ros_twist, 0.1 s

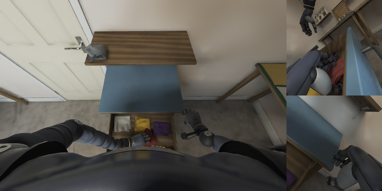R 328 -276 882, 25 2 -97, 96 9 25, 36, tips 15 21 125, 21 73 125, 4 72 125, -13 73 122, -28 75 109. L 198 -18 721, 12 -46 -88, -22 85 -47, 51, tips 15 -14 124, 21 -80 125, 4 -80 125, -12 -80 122, -27 -82 109. Base. Head 0 62. Camera 115 0 1601, 47 0 -88, 0 -100 0

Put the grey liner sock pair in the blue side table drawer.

right_twist: {linear: {x: 0.000, y: 0.000, z: 0.000}, angular: {x: 0.00, y: 0.00, z: 0.00}}
right_gripper: {position: 0.037}
right_thumb: {thumb_x: 0.000, thumb_y: 0.000, thumb_z: 0.000}
right_index: {index_x: 0.000, index_y: 0.000, index_z: 0.000}
right_middle: {middle_x: 0.000, middle_y: 0.000, middle_z: 0.000}
right_ring: {ring_x: 0.000, ring_y: 0.000, ring_z: 0.000}
right_little: {little_x: 0.000, little_y: 0.000, little_z: 0.000}
left_twist: {linear: {x: 0.000, y: 0.008, z: 0.011}, angular: {x: 0.00, y: 0.00, z: 0.00}}
left_gripper: {position: 0.050}
left_thumb: {thumb_x: 0.000, thumb_y: 0.000, thumb_z: 0.000}
left_index: {index_x: 0.000, index_y: 0.000, index_z: 0.000}
left_middle: {middle_x: 0.000, middle_y: 0.000, middle_z: 0.000}
left_ring: {ring_x: 0.000, ring_y: 0.000, ring_z: 0.000}
left_little: {little_x: 0.000, little_y: 0.000, little_z: 0.000}
cmd_vel: {linear: {x: 0.000, y: 0.000}, angular: {z: 0.00}}
head: {pan: 0.00, tilt: 0.00}
